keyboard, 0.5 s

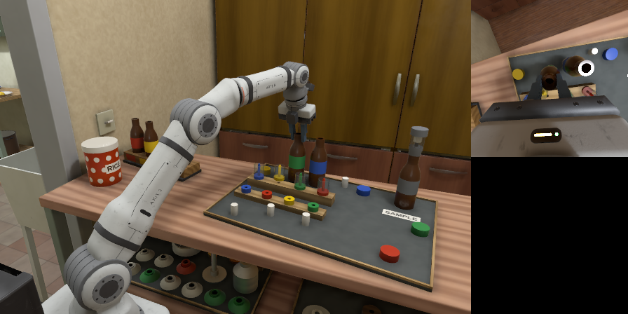R 210 358 1047, 16 96 24, 82 1 -58, 27. Base. Camera 1662, 0 38 93, 100 1 0

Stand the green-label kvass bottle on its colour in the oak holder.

> a61 r54 w45 q4 x27
